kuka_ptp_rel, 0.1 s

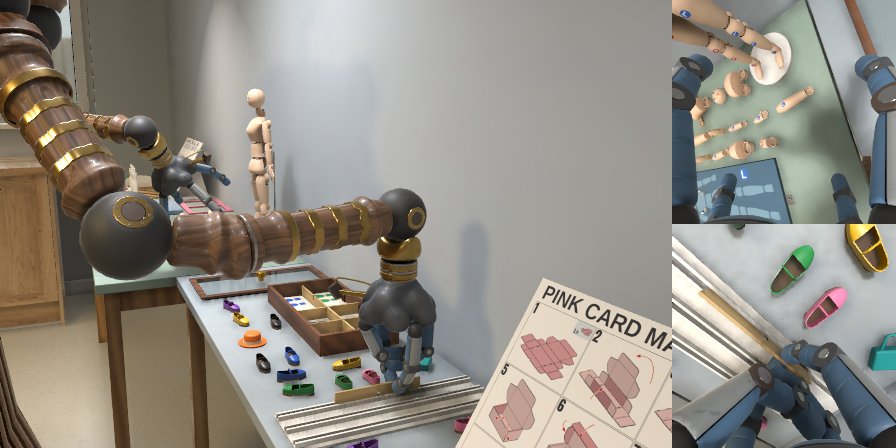R joints 63 45 -81 84 45 -92 12, 670 -419 30, 0 0 -100, 100 8 0, 0, tips 0 35 115, 9 -1 178, 0 -8 140, -9 -1 177. L joints 107 69 -129 144 8 -81 165, 447 466 180, 52 35 -78, 45 -89 -10, 195, tips 0 110 179, 110 0 179, 0 -110 179, -110 0 179. Torso joints 460. Base. Camera 278 -1301 500, 30 93 -21, 95 -31 0

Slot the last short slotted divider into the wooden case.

R: SET_index({index_x -1.1, index_y 0.2, index_z -1.4})
